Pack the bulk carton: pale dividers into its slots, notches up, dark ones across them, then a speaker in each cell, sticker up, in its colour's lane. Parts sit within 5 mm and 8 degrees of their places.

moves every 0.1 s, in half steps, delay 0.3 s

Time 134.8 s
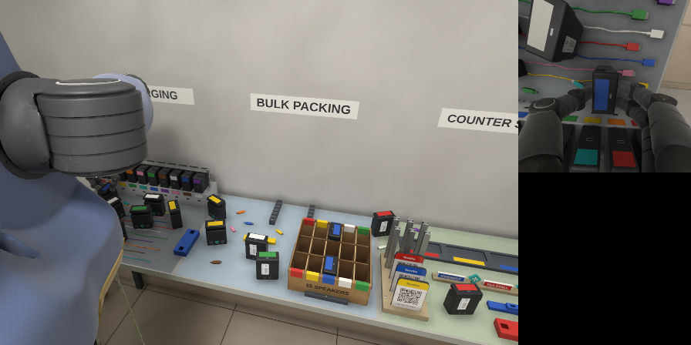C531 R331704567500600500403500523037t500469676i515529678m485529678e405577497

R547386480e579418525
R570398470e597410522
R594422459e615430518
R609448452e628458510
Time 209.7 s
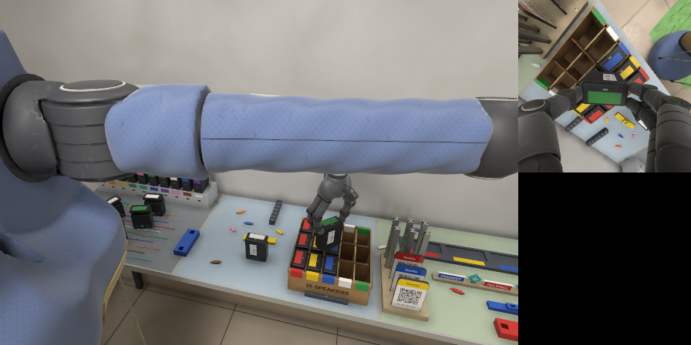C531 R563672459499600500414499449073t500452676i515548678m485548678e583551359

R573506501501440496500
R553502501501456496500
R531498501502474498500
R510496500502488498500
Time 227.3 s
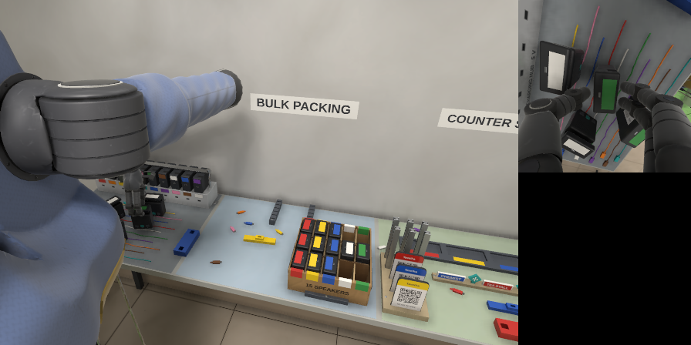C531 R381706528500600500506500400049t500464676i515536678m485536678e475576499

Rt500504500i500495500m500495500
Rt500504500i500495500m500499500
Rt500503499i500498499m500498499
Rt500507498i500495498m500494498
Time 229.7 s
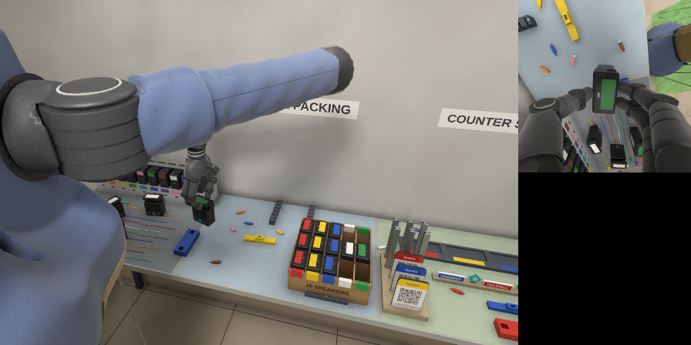C531 R455676496500600500441500419037t500470676i515530678m485530678e545553461

R619496447500532500500e574498367
R617496449500532498500e566498369
R617496449500532498500e554502369
R611496452500530498500e545500374
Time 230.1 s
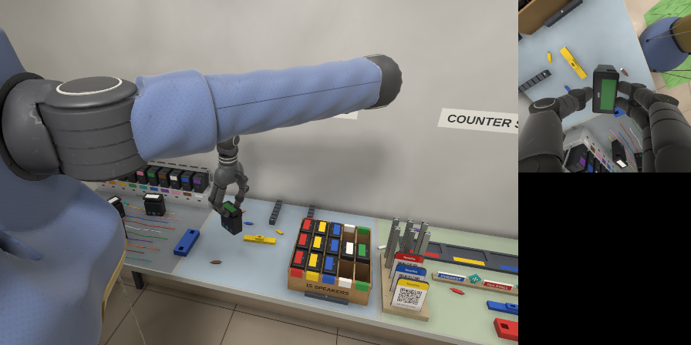C531 R485676483499600500421500438037t500470676i515530678m485530678e568552427

R602496456500528498500e536502382
R602496456500528498500
R609496453500530498500
R617496447500530500500
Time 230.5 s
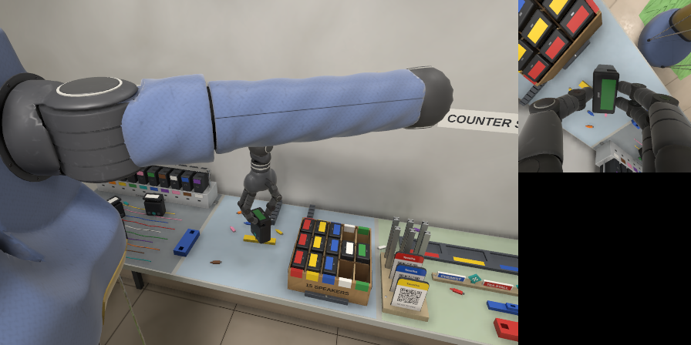C531 R507676474500600500410500456037t500470676i515530678m485530678e577552406

R619496447500532500500
R617494447500532498500
R617494449500532498500
R617496449500532498500
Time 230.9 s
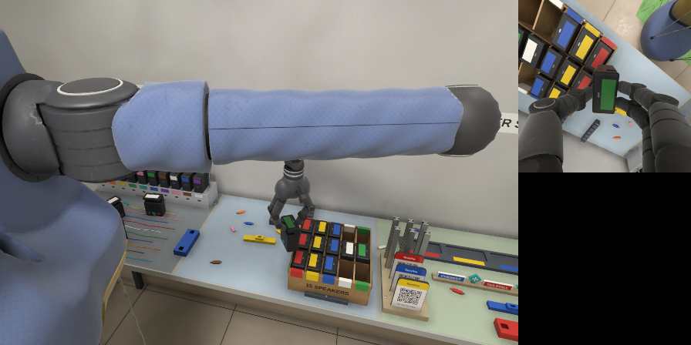C531 R532676463499600500403499477037t500470676i515530678m485530678e582553379

R619496449500532498500e493502412
R617496449500532498500e493506424
R613496452500530498500e493502434
R598496457500526498500e491504451
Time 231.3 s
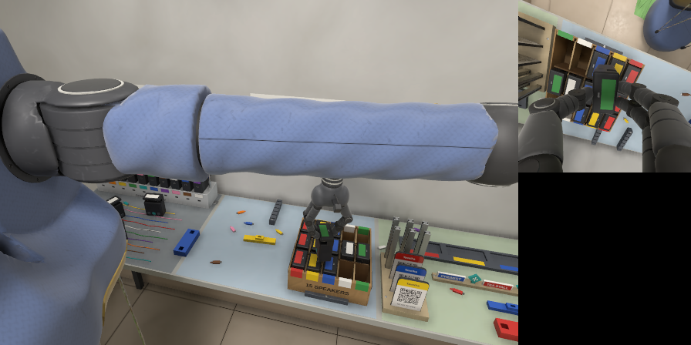C531 R558676452499600500400499501037t500470676i515530678m485530678e583552356

R575494465500520498500e494504465
R543494480500512498500e497500482
R516496489500506498500e499498494
hold
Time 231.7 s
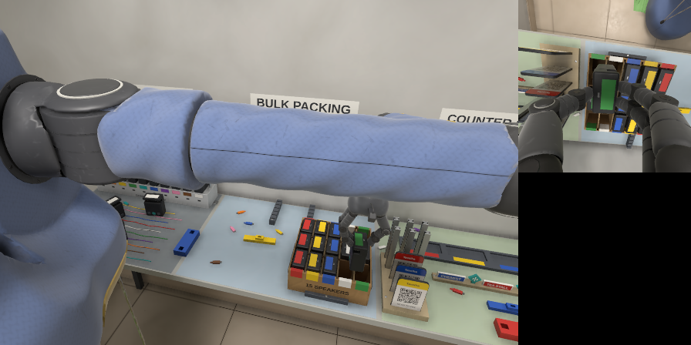C531 R582676441499600500403499523037t500470676i515530678m485530678e581553341

R496494501
hold
hold
R495516495500500498500
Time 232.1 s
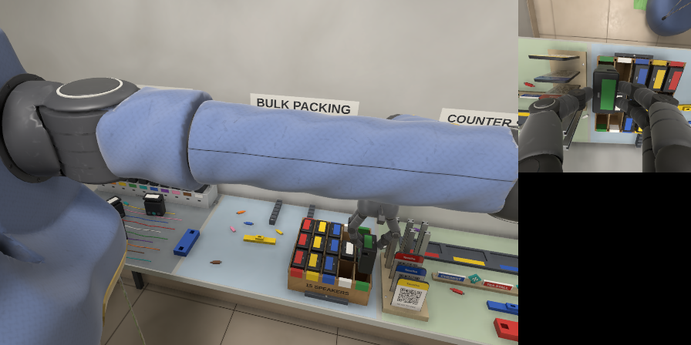C531 R586676440500600500404500527037t500470676i515530678m485530678e581553338

R492536491498500498500
R495542495
R497542496
R498550498
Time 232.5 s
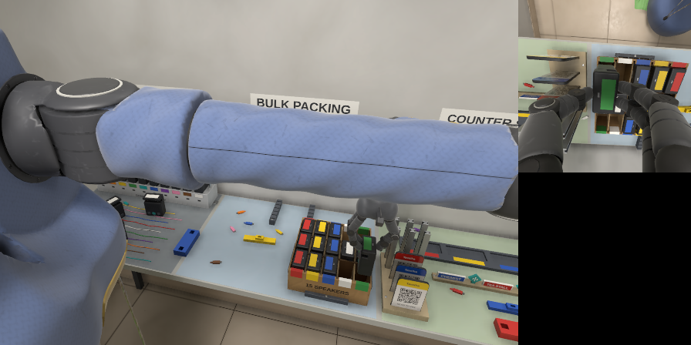C531 R585680439500600499404501527037t500470676i515530678m485530678e581552340

R497562496
R497562496
R497554496
R497538496
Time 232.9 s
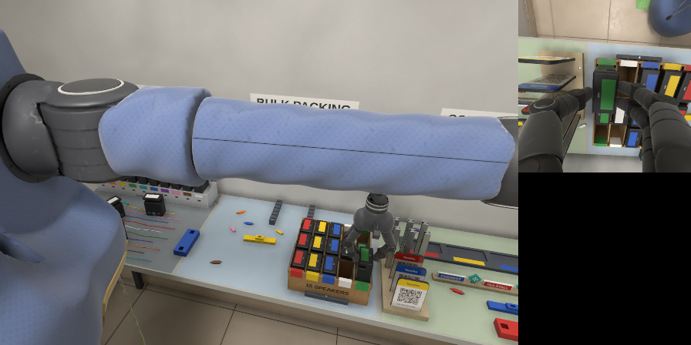C531 R585691439500600498404501527037t500470676i515530678m485530678e582552344

R497524496
hold
hold
R497496496
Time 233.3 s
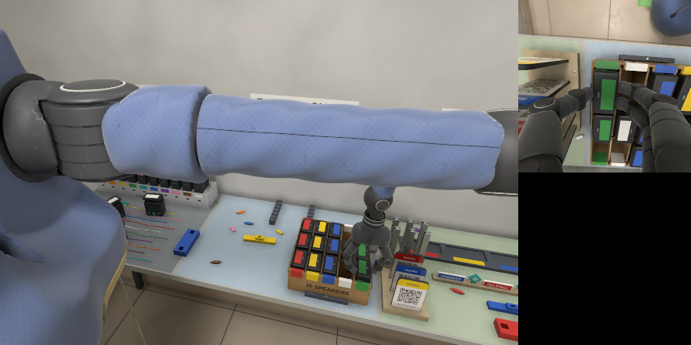C531 R586702438501600498404501527037t500470676i515530678m485530678e582553351

hold
Rt500508498i500493499m500493499
Rt500503499i500498499m500498499
Rt500499500i500501500m500501500
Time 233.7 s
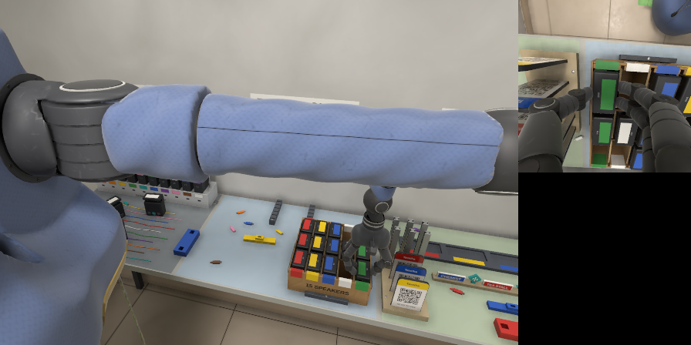C531 R585703438501600499404501527037t500470676i515530678m485530678e583553351

Rt500498500i500502500m500502500
Rt500497500i500503500m500503500
Rt500496500i500504500m500504500
hold
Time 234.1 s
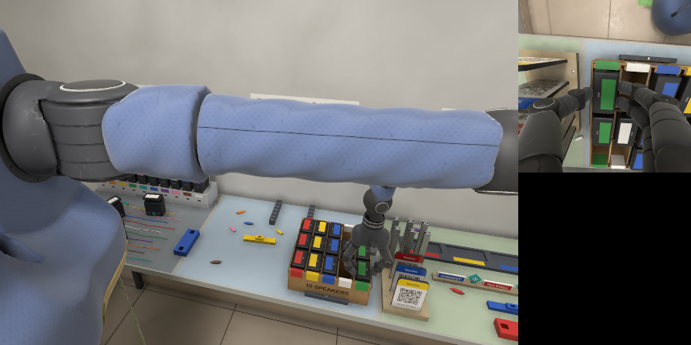C531 R585703438501600499404501527040t500469676i515531678m485531678e583553351

hold
R498494498t500498500
R492474501500498500500e498504490
R481452505500494500500e499502482
R449438519500484500500e499502492
